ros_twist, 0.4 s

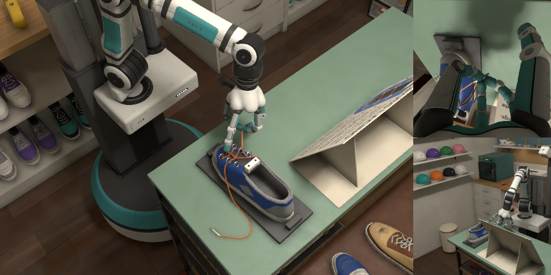R 532 94 80, 17 -24 -96, 81 58 -1, 4, tips 0 -9 133, 93 -30 143, 7 9 134, -6 7 134, -94 -30 143. Base. Camera 1087 -420 1114, -48 33 -81, 66 75 -8

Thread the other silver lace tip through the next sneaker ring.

twist: {linear: {x: -0.035, y: 0.140, z: 0.040}, angular: {x: 0.74, y: -0.29, z: -0.15}}
gripper: {position: 0.000}
thumb: {thumb_x: 0.000, thumb_y: 0.000, thumb_z: 0.000}
index: {index_x: 0.000, index_y: 0.000, index_z: 0.000}
middle: {middle_x: 0.000, middle_y: 0.000, middle_z: 0.000}
ring: {ring_x: 0.000, ring_y: 0.000, ring_z: 0.000}
little: {little_x: 0.000, little_y: 0.000, little_z: 0.000}
cmd_vel: {linear: {x: 0.000, y: 0.000}, angular: {z: 0.000}}
